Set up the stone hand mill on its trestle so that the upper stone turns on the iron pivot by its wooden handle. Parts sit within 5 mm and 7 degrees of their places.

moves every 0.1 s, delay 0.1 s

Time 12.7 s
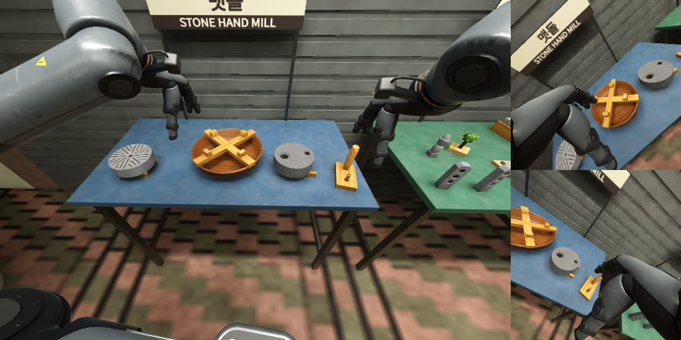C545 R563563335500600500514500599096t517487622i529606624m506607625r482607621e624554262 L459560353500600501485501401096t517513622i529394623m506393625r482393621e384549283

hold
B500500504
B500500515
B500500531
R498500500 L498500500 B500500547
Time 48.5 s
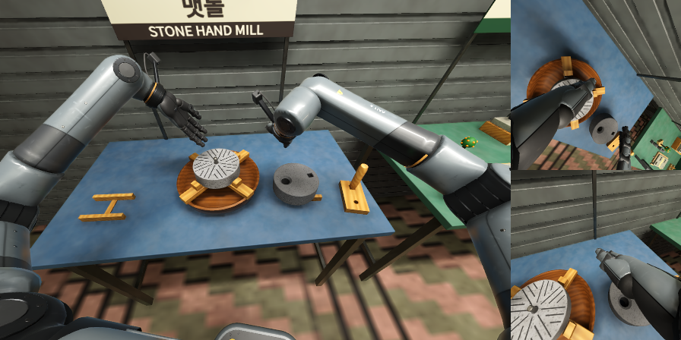C545 R507594368442581508553530579028t558603574i533642597m506653601r478644597e594562296 L470573380598520503520407471029t558397574i533357596m506347602r478356597e392572292

R528502497494511514500 L531508495500502500500
R528501497494511514500 L531509495500502500500
R528501496493511514500 L531509495
R528502496493511514500 L531509494500502500500
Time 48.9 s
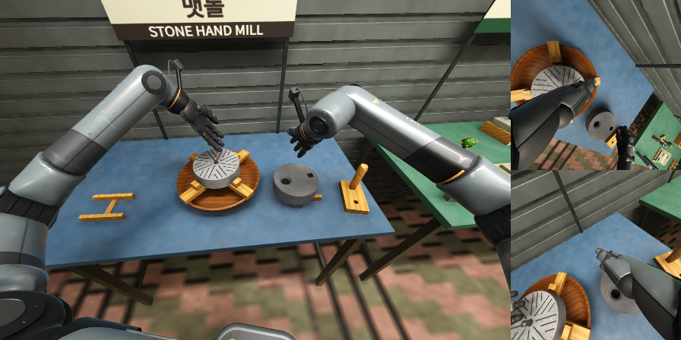C545 R521594366426566513557552563028t558603574i533642597m506653601r478644597e607568285 L486577377598520500519407470029t558397574i533357596m506347602r478356597e397576296

R528502496493510514500 L530509495
R528502496493510514500 L530510495500502500500
R528501496493511514500 L530511495
R528501496494511514500e514510477 L530511495500501500500
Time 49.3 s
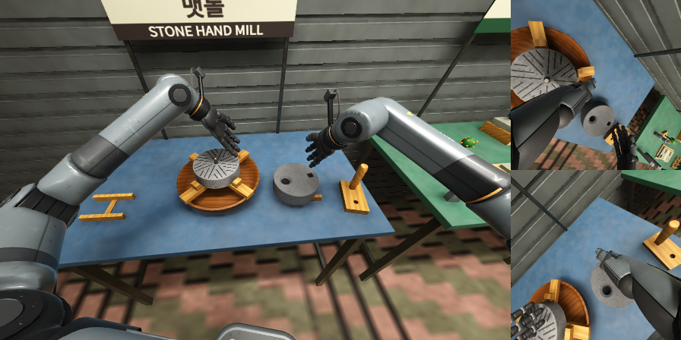C545 R533594365416550520553570548028t558603574i533642597m506653601r478644597e615571275 L499582375598520497518407470029t558397574i533357596m506347602r478356597e403579300

R527502496494511514500e513511476 L530511495500502500500e513506509
R527502496493511514500e511509476 L529513495500502500500e513505509
R528502495493511514500 L528514496500502499500e514507507
R526502495494511514500 L527516495e514508506
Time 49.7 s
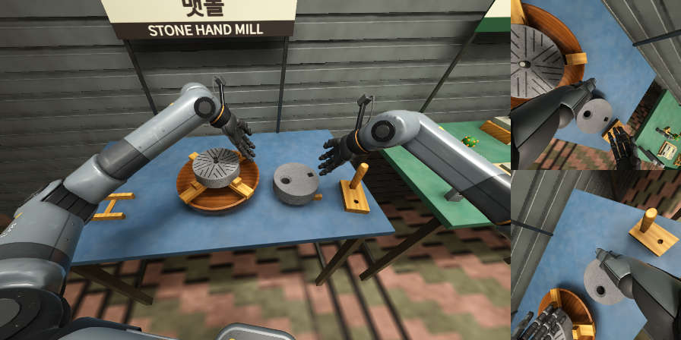C545 R545594363411534531543585531028t558603574i533642597m506653601r478644597e620575265 L512587373598520493517406469029t558397574i533357596m506347602r478356597e409581304

R525501496494510513500 L524518496500501500500
R521501497495509511500 L518516497
R515501498496506508500 L511512498500501500500
R508500499498503505500 L505508499
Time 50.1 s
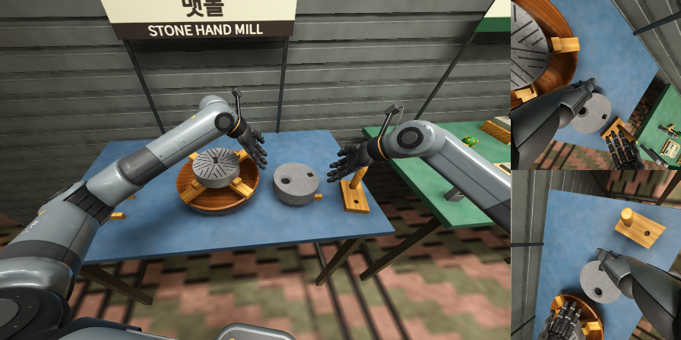C545 R554594362411522540533592520028t558603574i533642597m506653601r478644597e622576258 L520593372598520492516406469029t558397574i533357596m506347602r478356597e413583306

hold
hold
hold
hold
hold
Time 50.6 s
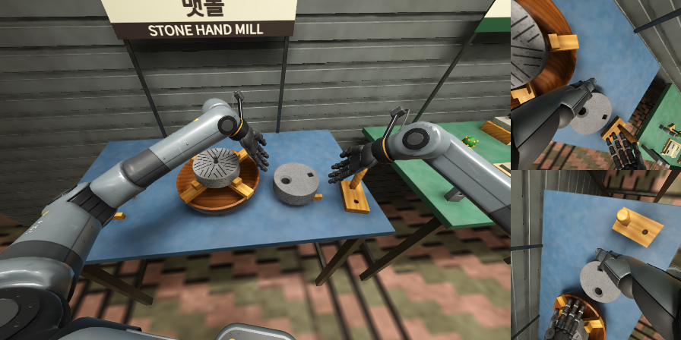C545 R555594362411520541530593519028t558603574i533642597m506653601r478644597e623577256 L521594372598520492516406469029t558397574i533357596m506347602r478356597e414584306

R498510500 L501509500
R496520501 L502520499
R493528503 L506528499
R488530504 L510531498
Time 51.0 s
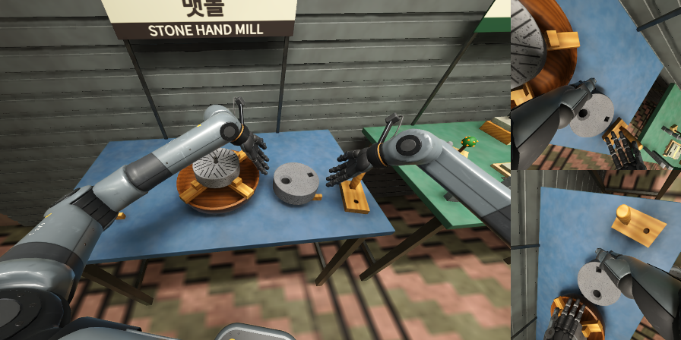C545 R554600363411520541530593519028t558603574i533642597m506653601r478644597e622579256 L522600372598520492516406469029t558397574i533357596m506347602r478356597e414586305

R483522505 L517522496
R478510506 L522510494
R475502506 L524501493
R472498506m500498502 L526499491m500500499
